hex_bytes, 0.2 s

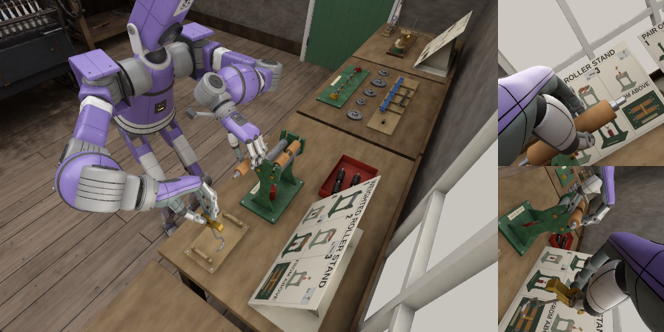R -81 519 332, 53 82 -22, 57 -15 81, 4, tips 15 36 125, 22 54 126, 4 56 125, -12 49 122. L 14 549 520, 21 93 -30, -73 35 59, 19, tips 15 -29 125, 21 -65 126, 4 -63 125, -13 -62 122. Base. Camera 835, 2 73 68, 100 -3 0

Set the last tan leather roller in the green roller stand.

800800800800800800FFF8008008008008008008008008008008008005C98047827F38087FEF33800800800800800800800800800800800800800800800
